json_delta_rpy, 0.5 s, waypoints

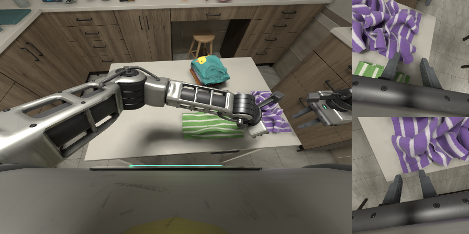R 310 -498 907, -1 3 -100, 100 5 0, 34. L 284 -313 920, 7 -68 -73, -99 -14 4, 42. Base. Head 0 62. Camera 104 0 1331, 47 0 -88, 0 -100 0

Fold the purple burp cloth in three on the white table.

{"right": {"position": {"x": 0.1, "y": -0.6, "z": -2.5}, "rotation": {"roll": -0.6, "pitch": -0.1, "yaw": 0.1}}, "left": {"position": {"x": 0.6, "y": -2.0, "z": -2.6}, "rotation": {"roll": -0.9, "pitch": 0.0, "yaw": 0.4}}, "base": {"forward": 0.1, "left": 0.0, "turn_left": 0.0}}
